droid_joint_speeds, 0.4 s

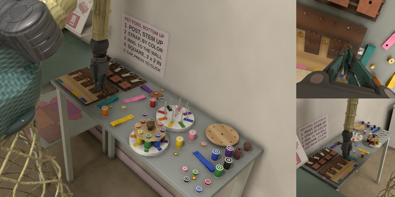R joints 116 -20 16 110 129 7 85, 572 36 53, 0 0 -100, -16 -99 0, 4. Torso joints 844. Base. Camera -363 -900 905, 68 46 -57, 60 -79 7

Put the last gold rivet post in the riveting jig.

[-0.03, -0.03, -0.03, -0.01, 0.00, -0.03, 0.01, 1.00, 0.000, 0.000, 0.000, 0.000]
